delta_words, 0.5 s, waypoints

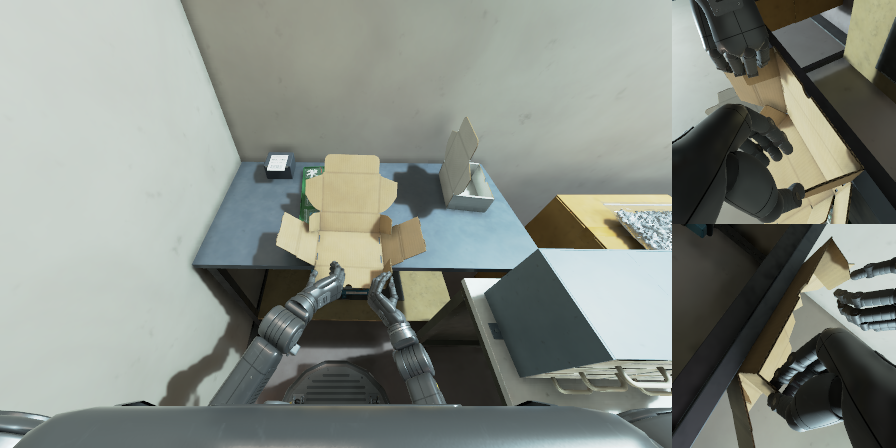R 153 622 308, 36 0 93, -93 -3 36, 0, tips 17 37 124, 23 51 125, 3 49 124, -12 47 121, -28 49 110. L -34 593 311, -14 41 90, -99 -11 -10, 33, tips 16 -22 123, 21 -69 125, 4 -70 125, -13 -70 121, -27 -72 110. Base. Head 0 50. Camera 664, 0 76 64, 100 0 0

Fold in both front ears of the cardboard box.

R right 1 tipaway 0 open 1t501529486i496483492m501495498r500497499l500501500 L right 14 up 18 away 28 tipnear 20 ccw 1 tipright 4 open 7t499502501i500495500m500495500r500496500l500496500 B500500500
